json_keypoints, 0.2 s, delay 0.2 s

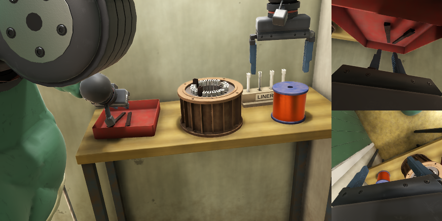R 495 -549 253, 0 0 -100, 0 100 0, 110. L 661 -63 88, 79 0 -62, 1 100 0, 30. Base. Camera -243 -417 492, 89 19 -42, 17 -98 -10
{"right": {"points": [495.5, -549.6, 373.1, 495.3, -614.3, 253.0, 495.3, -484.3, 253.3]}, "left": {"points": [567.1, -63.0, 162.5, 661.6, -38.2, 88.3, 661.2, -88.2, 88.1]}, "base": [0.0, 0.0, 0.000]}

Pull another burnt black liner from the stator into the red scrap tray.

{"right": {"points": [495.6, -550.0, 373.0, 495.3, -614.6, 252.8, 495.4, -484.6, 253.2]}, "left": {"points": [567.1, -65.0, 162.1, 661.5, -40.2, 87.9, 661.2, -90.2, 87.6]}}
